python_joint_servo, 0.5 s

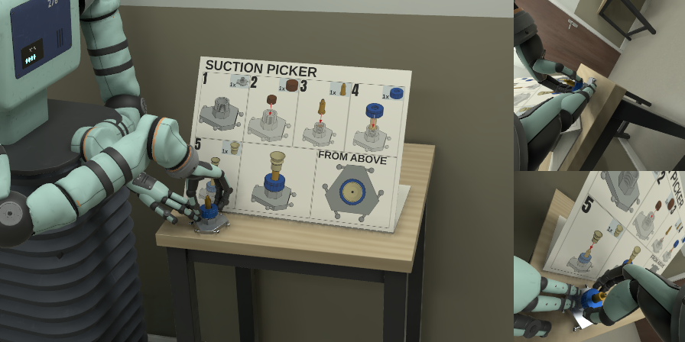R joints 35 26 -46 109 57 -80 30, 408 -4 41, 0 0 -100, 57 82 1, 31, tips 12 17 104, 20 61 105, 5 60 106. L joints 15 6 -66 108 6 -123 102, 305 6 -15, 10 24 -97, -99 -1 -11, 25, tips 47 -87 63, 22 -121 81, 4 -129 85. Torso joints 248. Base. Camera 1040 -1273 827, -34 82 -45, 93 36 -5
right.servo_j([0.602, 0.452, -0.811, 1.897, 0.996, -1.398, 0.528])
right.gripper.move(0.031)
right.move_thumb(0.012, 0.017, 0.104)
right.move_index(0.020, 0.061, 0.105)
right.move_middle(0.005, 0.060, 0.106)
left.servo_j([0.254, 0.113, -1.147, 1.877, 0.108, -2.145, 1.779])
left.gripper.move(0.025)
left.move_thumb(0.047, -0.087, 0.063)
left.move_index(0.022, -0.121, 0.081)
left.move_middle(0.004, -0.129, 0.085)
torso.move(0.248)
base.move(0.000, 0.000, 0.000)

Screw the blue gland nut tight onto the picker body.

right.servo_j([0.889, 0.465, -0.907, 1.509, 1.877, -1.518, -0.613])
right.gripper.move(0.041)
right.move_thumb(0.013, 0.012, 0.104)
right.move_index(0.020, 0.066, 0.105)
right.move_middle(0.005, 0.066, 0.105)
left.servo_j([0.245, 0.094, -1.093, 1.840, 0.196, -2.150, 1.729])
left.gripper.move(0.009)
left.move_index(0.026, -0.092, 0.101)
left.move_middle(0.006, -0.113, 0.100)
torso.move(0.246)
